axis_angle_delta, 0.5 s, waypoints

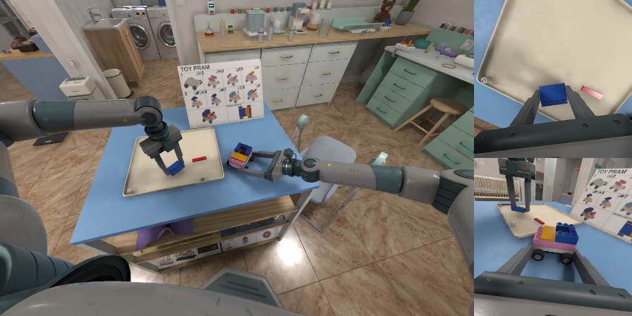R 594 68 821, 25 91 -34, 96 -26 0, 95. L 493 355 843, 0 0 -100, 89 -45 0, 63. Base. Head 12 49. Camera 131 17 1379, 64 13 -75, 20 -98 0

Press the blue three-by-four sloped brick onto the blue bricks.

right position: 0.1 0.0 0.0; rotation: -0.83 0.36 0.42 0.5; gripper: 8.5
left position: 3.2 -5.5 3.0; rotation: -0.01 0.01 -1.00 16.4; gripper: 5.3
base: 0.0 0.0 0.0
